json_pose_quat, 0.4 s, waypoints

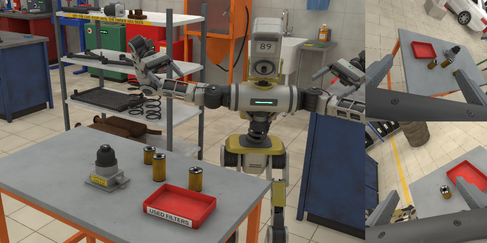R 315 -391 414, 51 68 -53, 72 -67 -17, 100. L 407 172 428, 43 -81 -41, -75 -57 34, 110. Base. Camera 1784 -239 815, -93 -6 -36, -7 100 1
{"right": {"position": [0.315, -0.391, 0.414], "rotation": [0.260, -0.816, -0.314, -0.410], "gripper": 0.100}, "left": {"position": [0.407, 0.172, 0.428], "rotation": [0.363, 0.789, -0.287, 0.405], "gripper": 0.110}, "base": [0.000, 0.000, 0.000]}

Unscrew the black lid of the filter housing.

{"right": {"position": [0.340, -0.460, 0.364], "rotation": [0.210, -0.923, 0.033, -0.322]}, "left": {"position": [0.407, 0.172, 0.427]}}
